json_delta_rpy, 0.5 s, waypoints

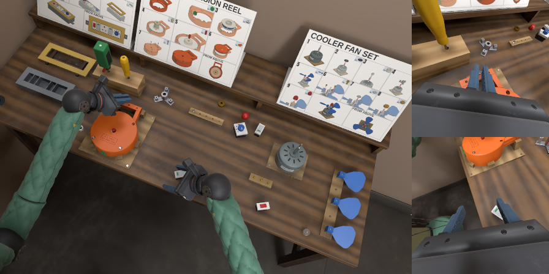R 670 -24 101, 7 72 -69, 99 -11 -1, 72. L 870 271 101, 69 -39 -60, -50 -87 -1, 8. Base. Camera 350 -184 1201, 42 10 -90, 41 -91 9

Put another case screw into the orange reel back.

{"right": {"position": {"x": 0.0, "y": -0.2, "z": 0.0}, "rotation": {"roll": -0.1, "pitch": -0.2, "yaw": 0.0}}, "left": {"position": {"x": -1.0, "y": -2.6, "z": -8.0}, "rotation": {"roll": 0.0, "pitch": 0.0, "yaw": -0.4}, "grip": 0.00}, "base": {"forward": -0.1, "left": 0.0, "turn_left": 0.0}}
